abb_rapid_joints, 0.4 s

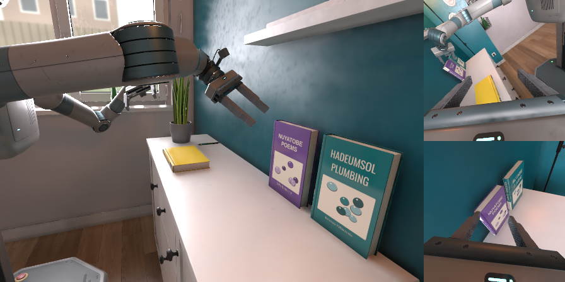R joints 99 26 -93 89 -134 103 126, 803 -252 256, 59 -55 -60, -81 -46 -37, 79. L joints 35 46 3 110 122 -98 114, 489 264 252, -4 -91 -41, -88 22 -41, 128. Torso joints 602. Camera 426 -832 361, 35 90 -27, 93 -36 2
T_ROB_R: MoveAbsJ [99.5,25.9,-93.1,88.9,-134.1,103.3,126.0], vmax, fine, tool0;
T_ROB_R: g_MoveTo 79.1;
T_ROB_L: MoveAbsJ [35.3,46.2,2.5,110.1,121.6,-97.7,114.1], vmax, fine, tool0;
T_ROB_L: g_MoveTo 128.0;
Set_torso [602.3];

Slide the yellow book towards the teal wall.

T_ROB_R: MoveAbsJ [99.5,24.5,-94.3,103.2,-132.7,102.6,121.0], vmax, fine, tool0;
T_ROB_R: g_MoveTo 96.1;
